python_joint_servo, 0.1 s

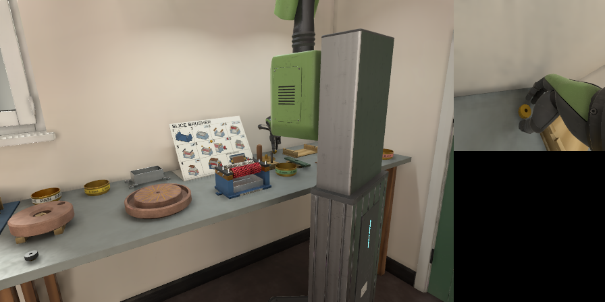R joints 41 35 45 -64 43, 588 -579 32, -2 -1 -100, 47 -88 0, 46, tips 15 16 125, 23 77 125, 6 77 125, -10 40 66. Torso joints 693. Base. Camera -380 719 438, 72 -65 -25, -68 -73 -5
arm.servo_j([0.722, 0.609, 0.778, -1.114, 0.750])
arm.gripper.move(0.046)
arm.move_thumb(0.015, 0.016, 0.125)
arm.move_index(0.023, 0.077, 0.125)
arm.move_middle(0.006, 0.077, 0.125)
arm.move_ring(-0.010, 0.040, 0.066)
torso.move(0.693)
base.move(0.000, 0.000, 0.000)

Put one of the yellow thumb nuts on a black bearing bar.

arm.servo_j([0.725, 0.601, 0.729, -1.062, 0.751])
arm.gripper.move(0.047)
arm.move_index(0.024, 0.078, 0.125)
